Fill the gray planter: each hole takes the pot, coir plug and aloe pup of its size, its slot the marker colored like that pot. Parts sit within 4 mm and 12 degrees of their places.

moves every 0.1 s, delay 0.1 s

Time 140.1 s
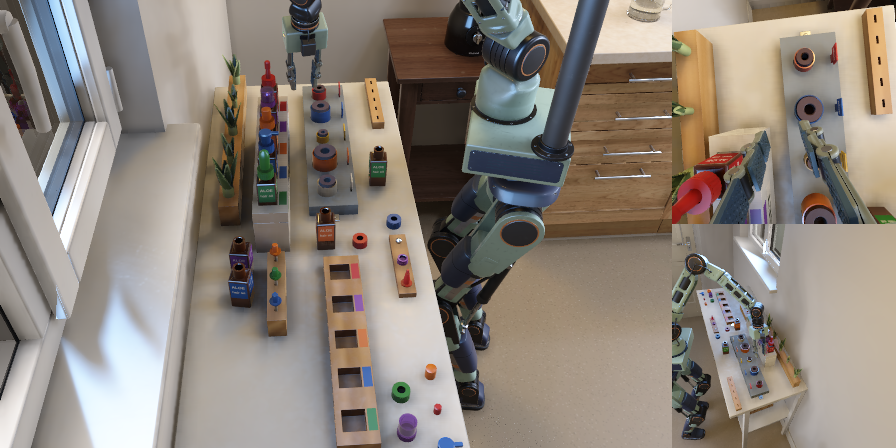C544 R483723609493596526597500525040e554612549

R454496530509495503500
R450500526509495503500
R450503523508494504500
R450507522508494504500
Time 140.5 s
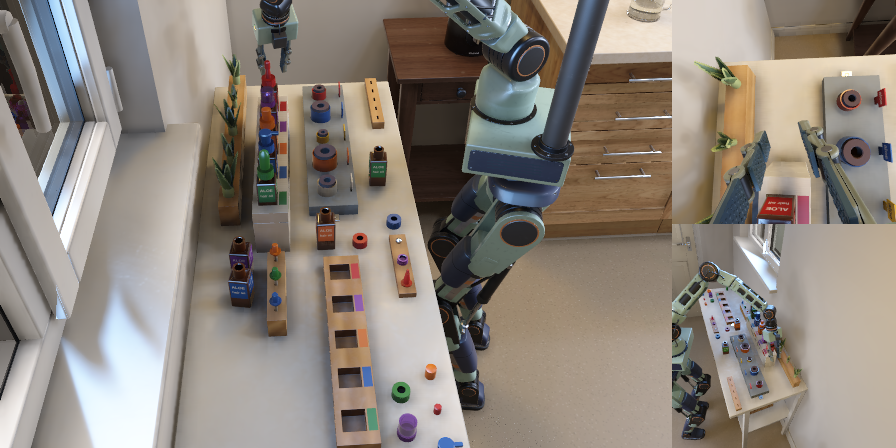C544 R463722622488592537595500532040e541622551

R452512523509494504500
R459522524508495504500
R471529523506496504500
R482528519503497504500
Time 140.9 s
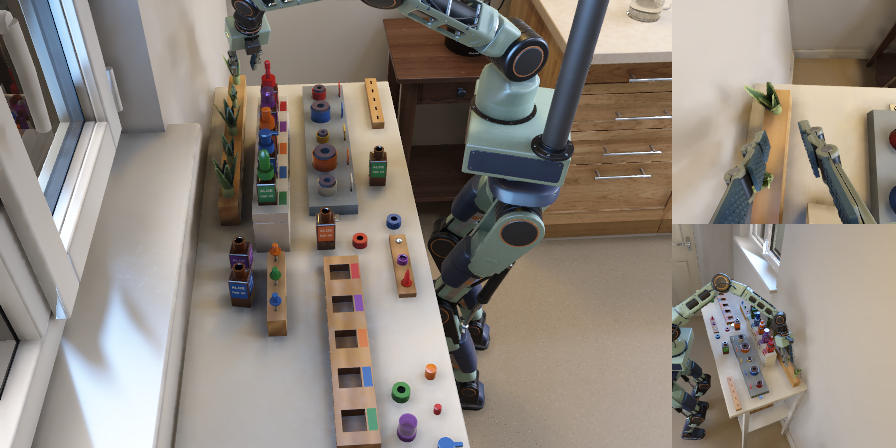C544 R446727631482587545592499538040e528636555

R491522513
R497512507
hold
hold
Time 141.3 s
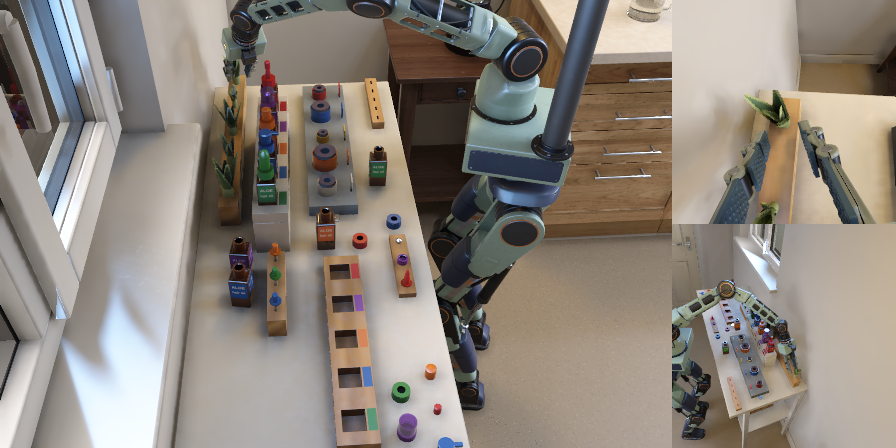C544 R441736638478585547591501540040e523643559

hold
hold
hold
R498507505
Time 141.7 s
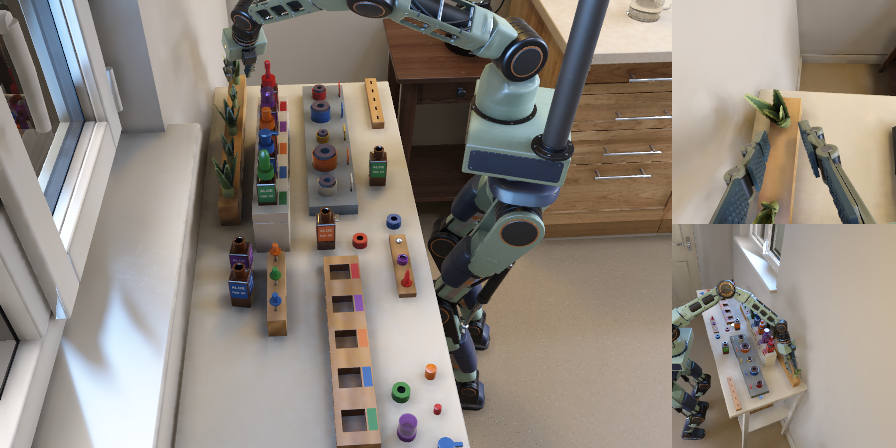C544 R441736637478585547591501541040e523643559

R495515511
R495518513
R496516510
R498509505
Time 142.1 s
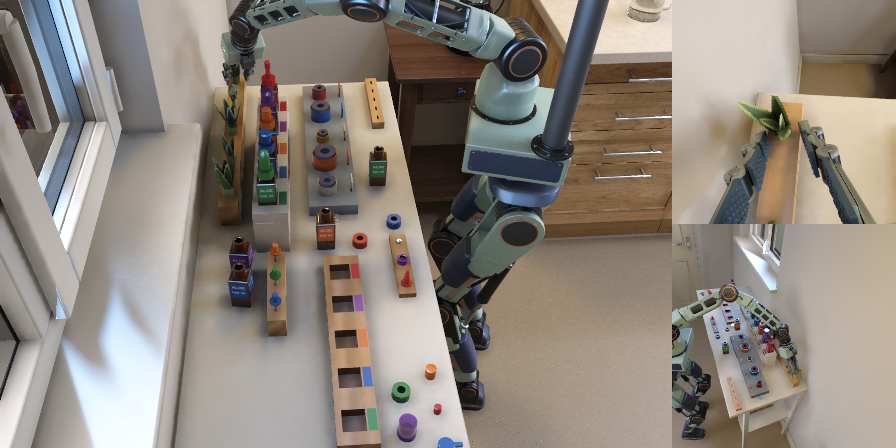C544 R439742642478585547591501540040e521646562

R499503502501500500500
hold
R500500499500500500478
R500500500
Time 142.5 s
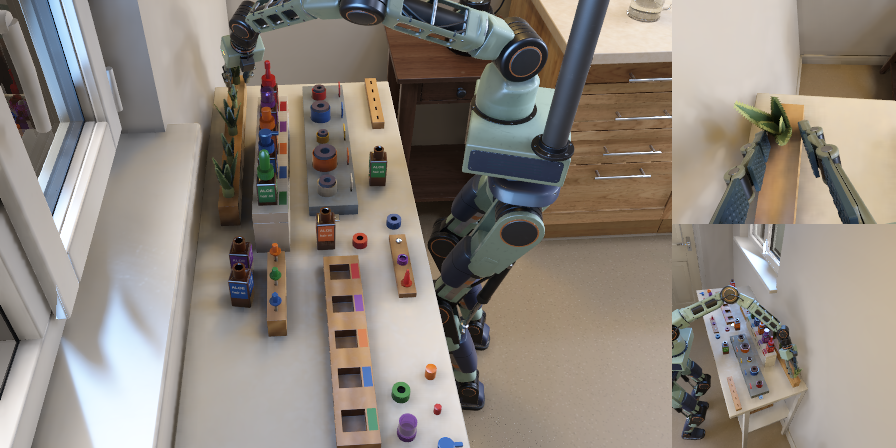C544 R439744642478585548591501540040e520649563

hold
hold
hold
hold
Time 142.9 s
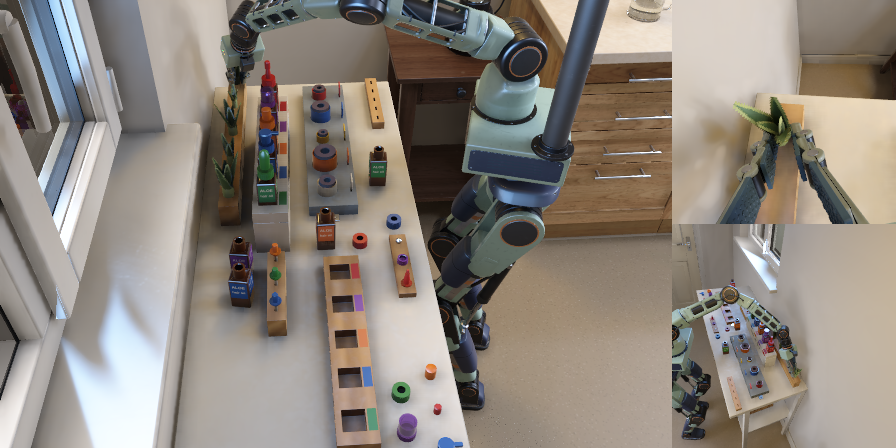C544 R439744642478585548591501540019e520649563

R500486500
R501470499
R507458492
R515457484
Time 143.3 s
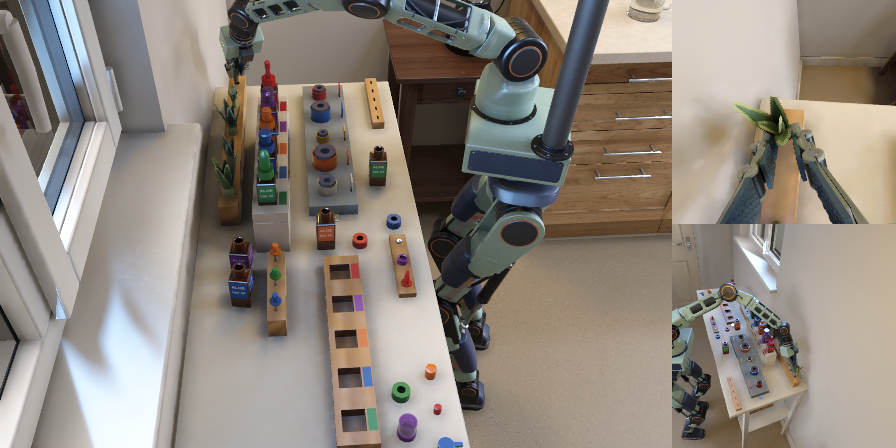C544 R439735642478585548591501540019e521645563

R522456477
R528461472e529468472
R530467469
R532470467
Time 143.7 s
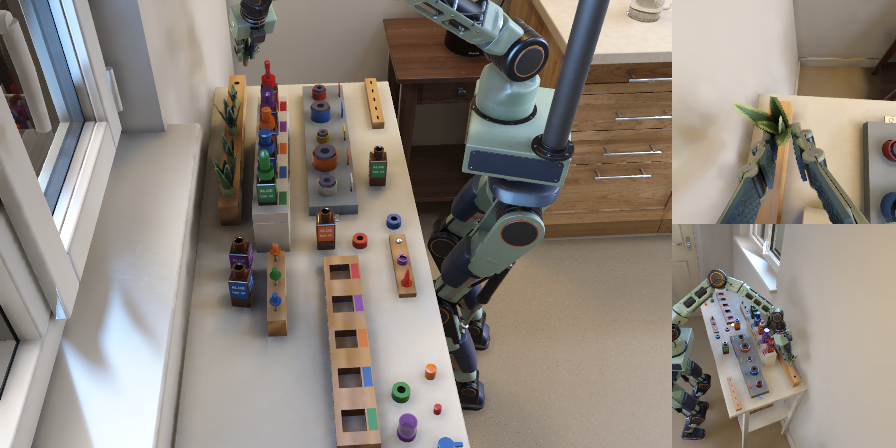C544 R449718631477585547591502541019e532630554

R533472467
R534473466
R534475463
R533478463
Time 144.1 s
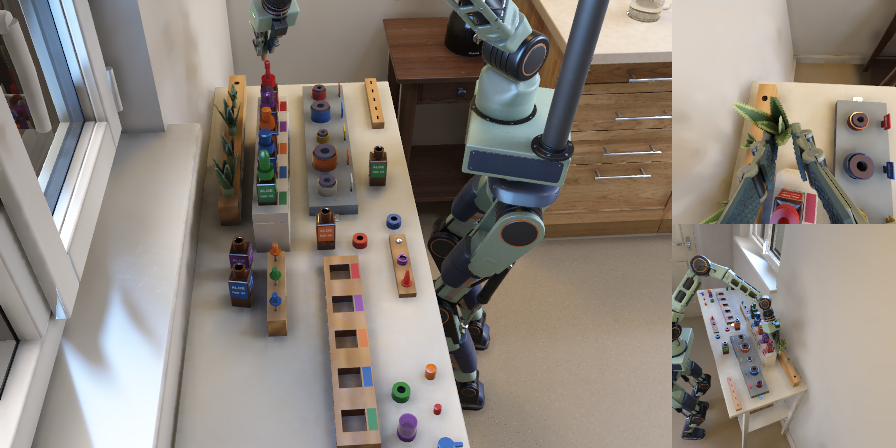C544 R464706617477585547591502541019e549618543

R532483460
R532489457
R529500454
R525510452
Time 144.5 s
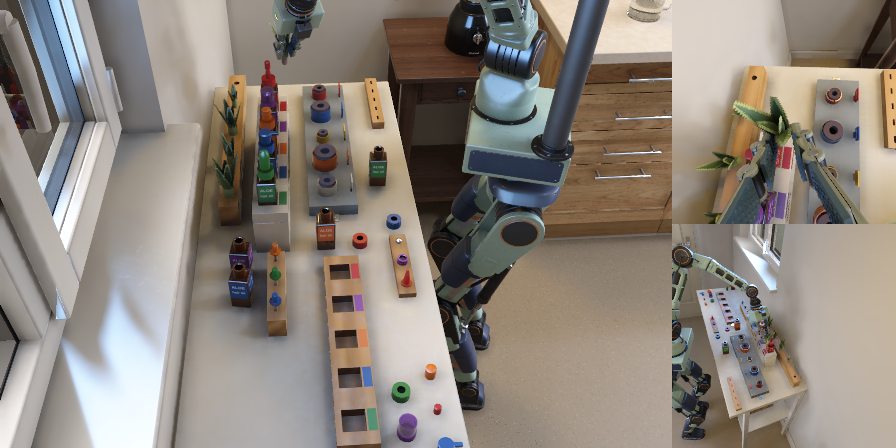C544 R476700602477585547591501541019e567611535

R522517451
R520520451
R519522453
R519524453
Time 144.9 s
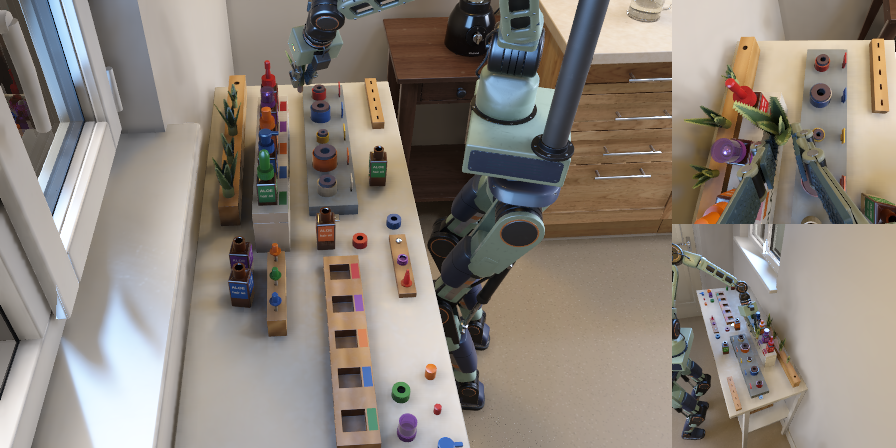C544 R488707578478585548591501540019e579612524

R518524454
R517525454
R517527455
R517528457e514519477
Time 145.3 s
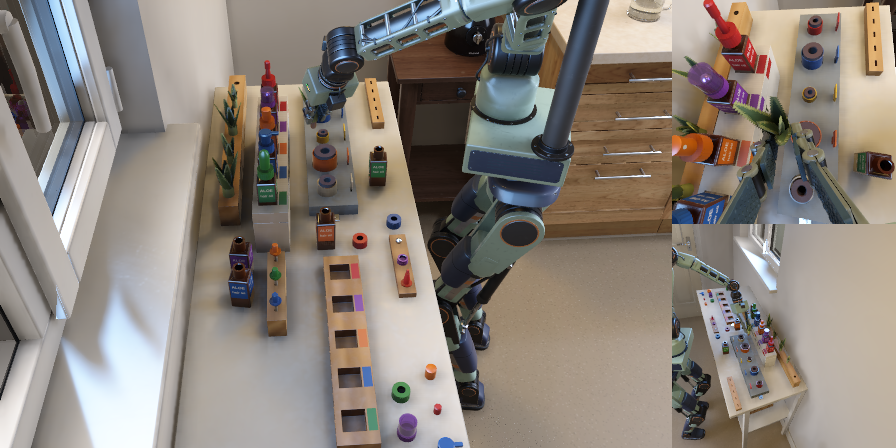C544 R496718558479585548592500540019e587618514

R516531460
R513534465
R508531477
R504524488
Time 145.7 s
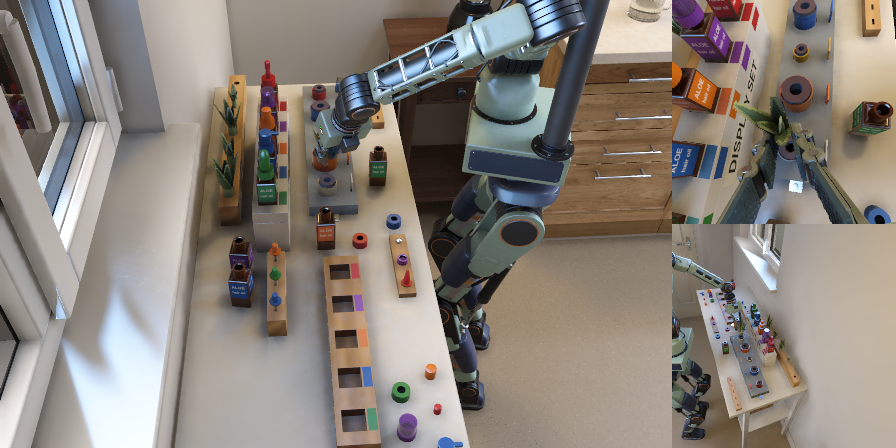C544 R502732542479585548592500540019e592627504

R502513496
hold
hold
hold
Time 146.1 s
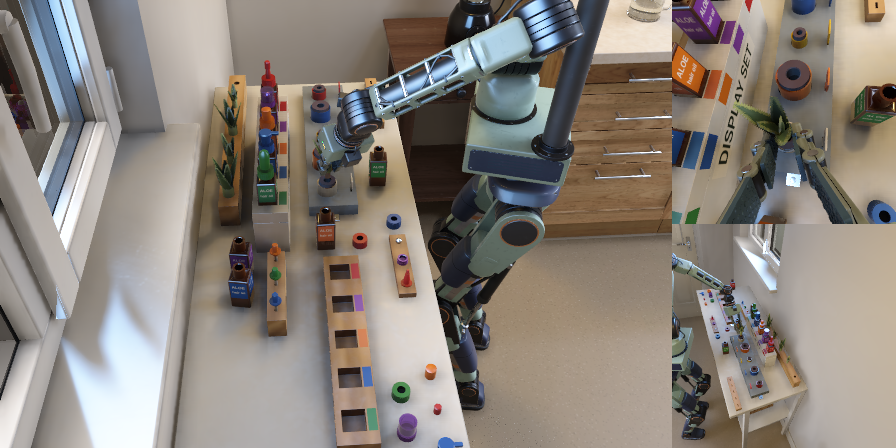C544 R503737540479585548592500540019e592631502

R500504500501500500500
R500508500
R500510499501500501500
R500511500
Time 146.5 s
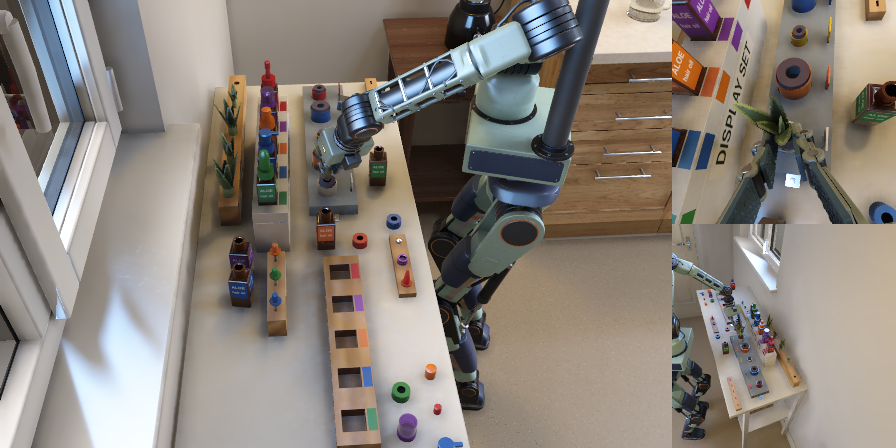C544 R503739540479585549592500540019e591632501

R501511500
R500510500500500500516
R500506500
R500502500
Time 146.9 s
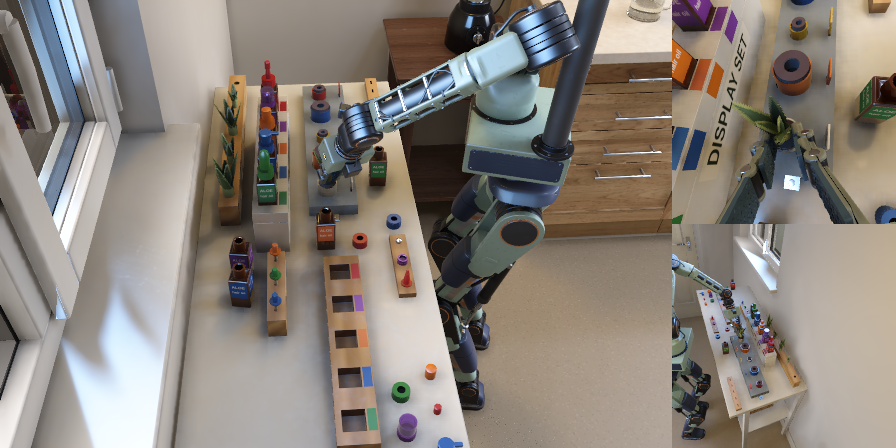C544 R503744540478584549592500540026e590635499

hold
hold
hold
R503489493
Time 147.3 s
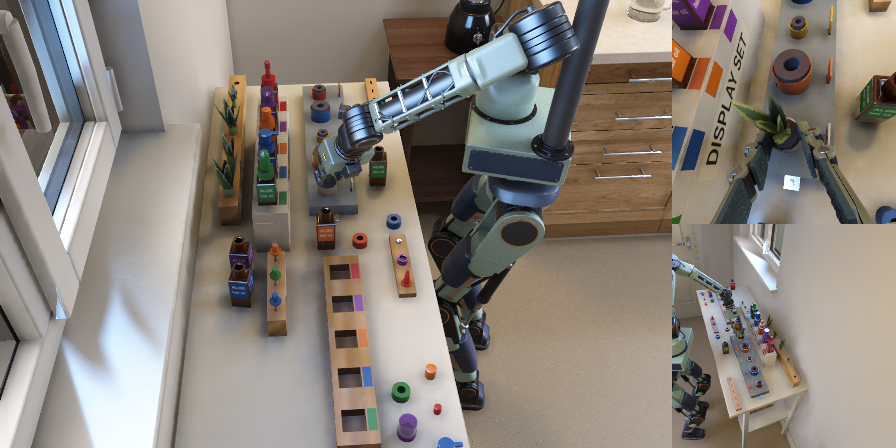C544 R503744540478584549592500540035e590635499

R506477486
R509466482500497500500
R510463482500495500500
R507477489500496500500e511479516
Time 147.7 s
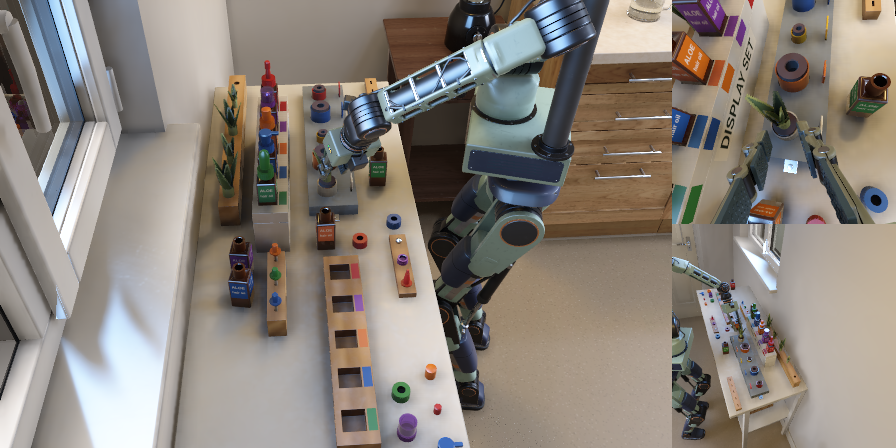C544 R505735535477585548591500542035e596631501

R503492496e493478519
R499500500e484479520
R499501500e482481520
Re482483520
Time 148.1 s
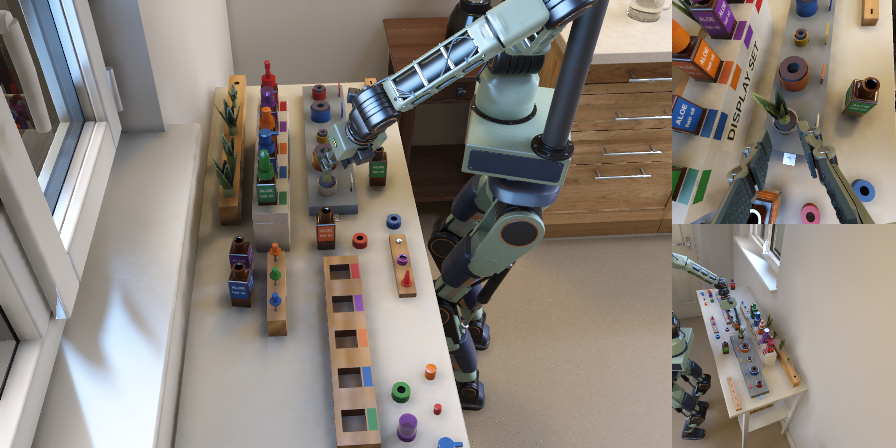C544 R507729532476584548589500545035e596621509

Re482484520
Re483486520
R501501500500500499500e482487520
Re482489520
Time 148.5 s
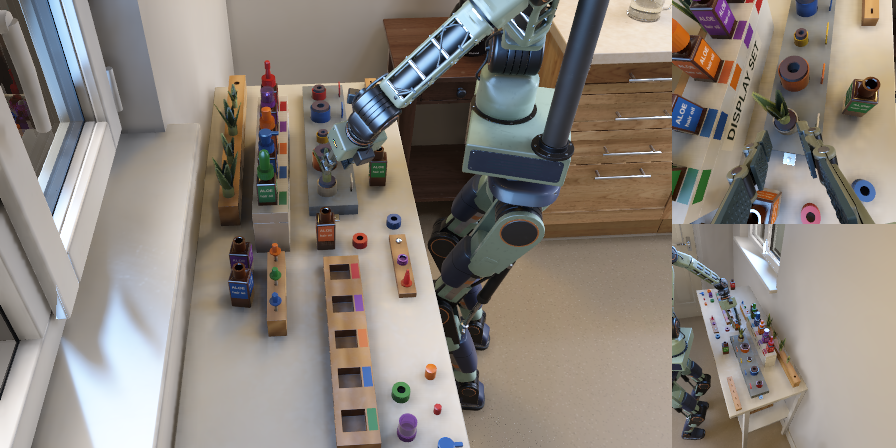C544 R507729532476584548589500545035e589615518

Re483490520
R500500499e483491520
Re483492519
Re483493518
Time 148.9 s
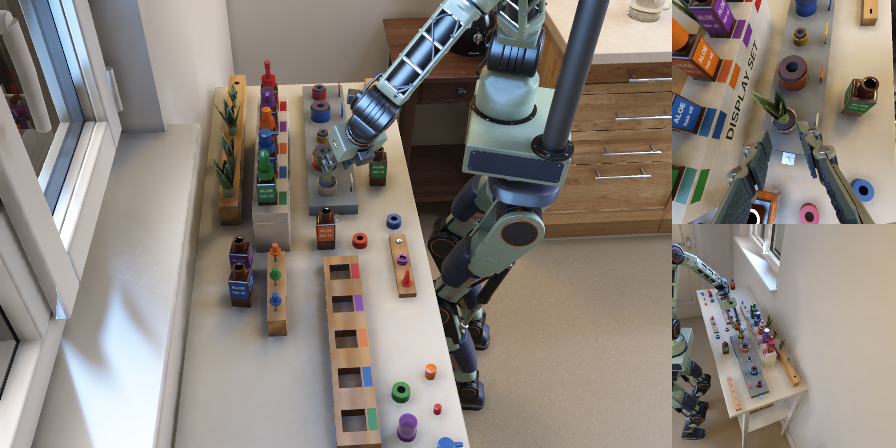C544 R507729532476584548589500545035e581610526

R500501500e484495518
Re484496518
Re484496517
R501500500e484497517
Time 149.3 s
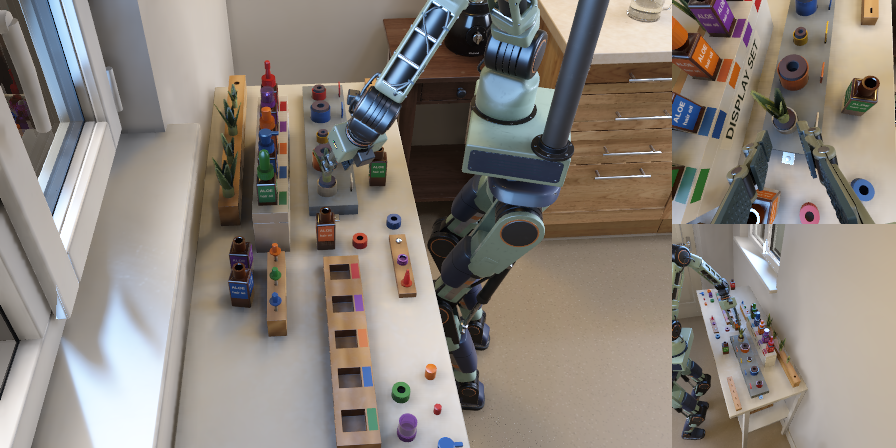C544 R507729532476584548589500545035e574608534

R501501499499500499500e484498517
Re485499517
R501493501500496500500e495495518
R502482504500490500500
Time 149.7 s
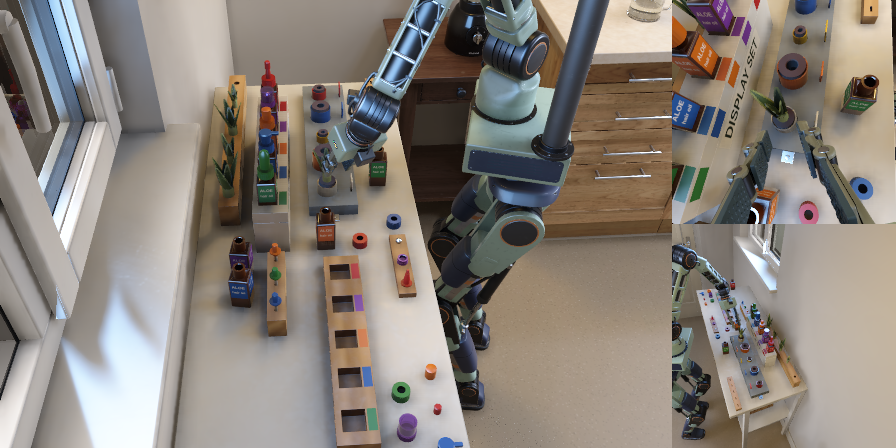C544 R507729532476584548589500546035e567607541

R501476511499486500500
R497476519499484500500
R491479529500483500500
R487482536500483499500
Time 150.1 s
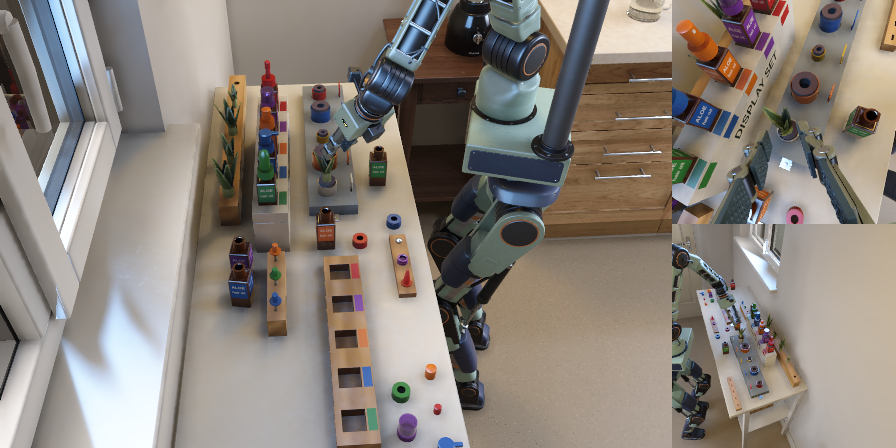C544 R506719538465585541577501564035e575601552

R485483541500482499500
R500500500500500500500
hold
hold
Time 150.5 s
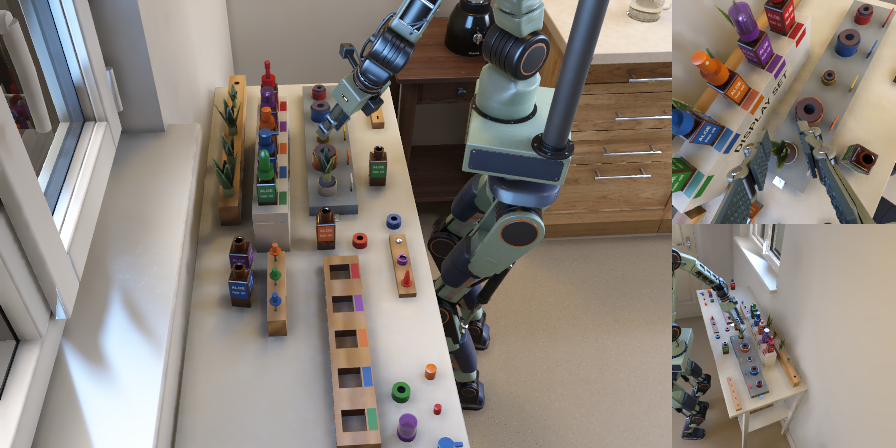C544 R504716545461585536569501572035e582597561

hold
hold
R499501500
R497500508498496498500
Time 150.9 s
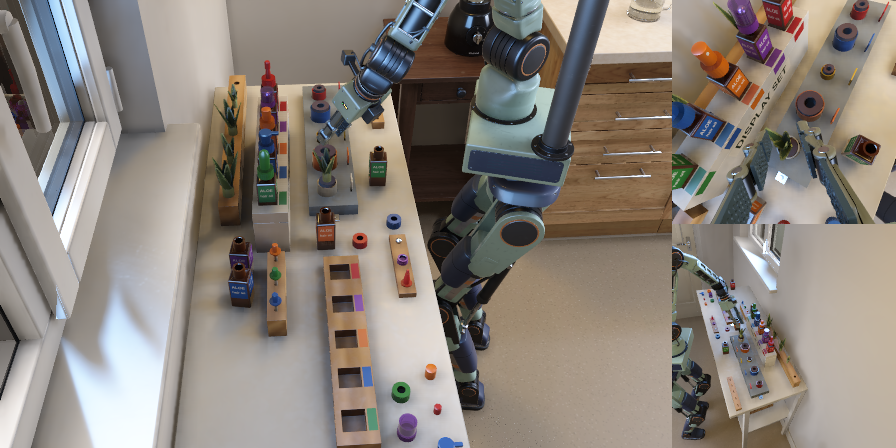C544 R504716544462585537570501571035e580597559

R494499519496492495500
R491499529494489493500
R489500535494485492500
R487499540495483493500
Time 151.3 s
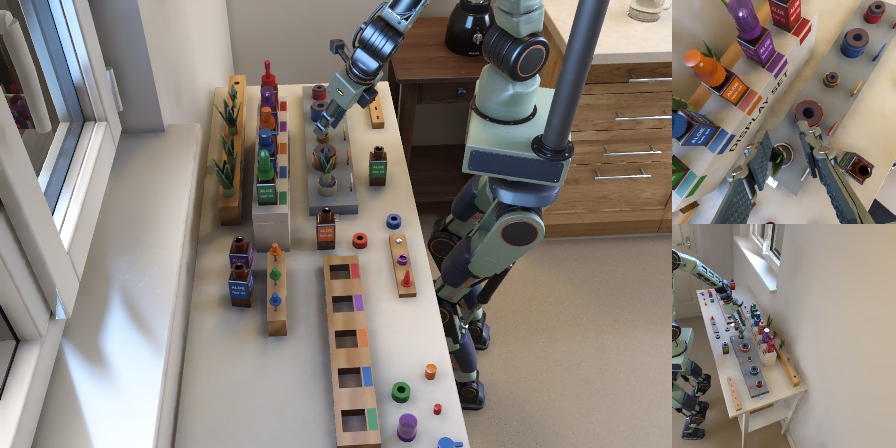C544 R501716554465590526560500580035e583596564

R486498542496482494500
R485499545498481495500
R484499545499481497500
R484499545500480499500
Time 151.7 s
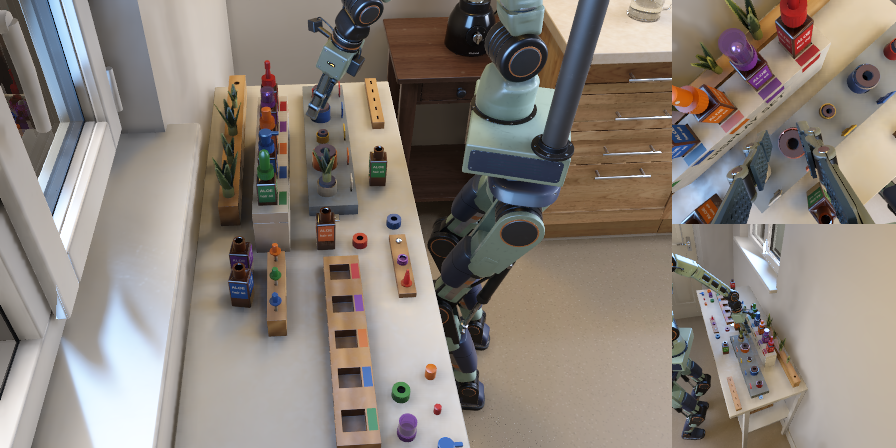C544 R495715572467594512537501593035e585595571

R484498545501480500500
R484499544501481502500
R483500544501480503500
R482500544501480504500
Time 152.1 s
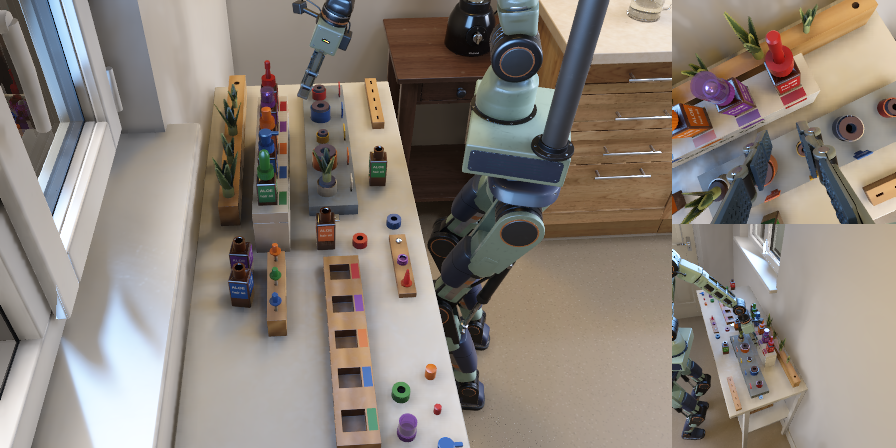C544 R487715591464593502509501600035e581596577

R480500542500481505500
R477502539500481506500
R473504536500481506500
R469506533499481506500e474518535
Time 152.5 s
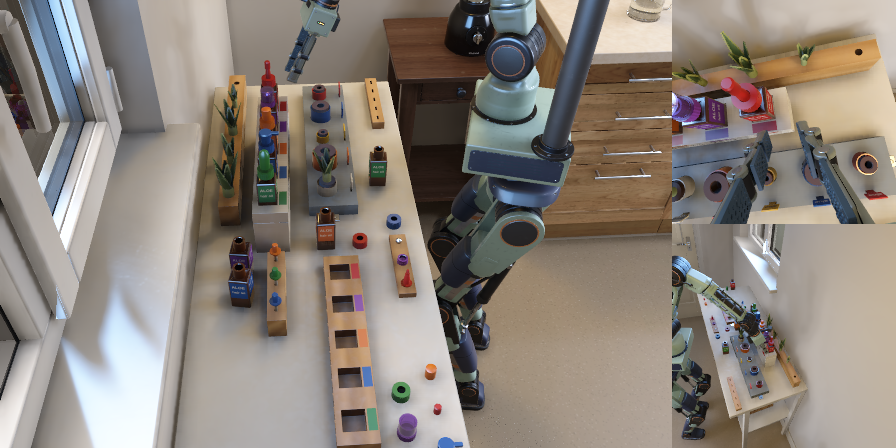C544 R478715609458590491481501598035e574599589

R466508530499481506500
R465511526499481505500
R464513522498481505500
R464516518498481504500
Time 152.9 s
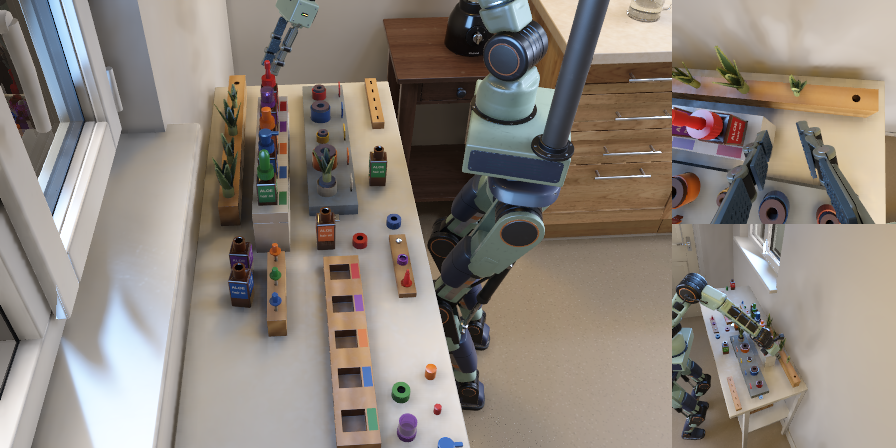C544 R463719622457587477454501589035e562609605

R466519512499482504500
R471525503499485503500
R477528496500489502500
R484527492500494501500
